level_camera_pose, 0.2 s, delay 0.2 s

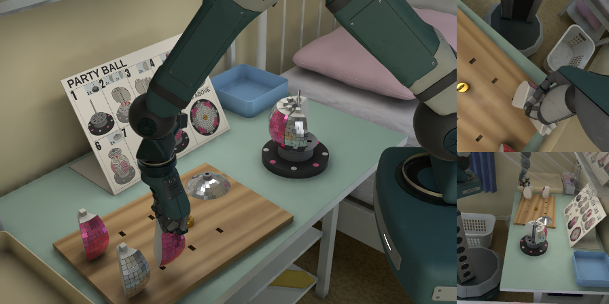R -139 672 813, -42 80 42, 57 60 -56, 0, tips 18 48 120, 17 70 108, 6 44 74. Base. Camera 833, -1 55 84, 100 1 0
R465668453458580542557560444000t500500500i500500500m500500500 B500500500

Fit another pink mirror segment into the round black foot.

R477657464471580553539560430000t501503498i500498500
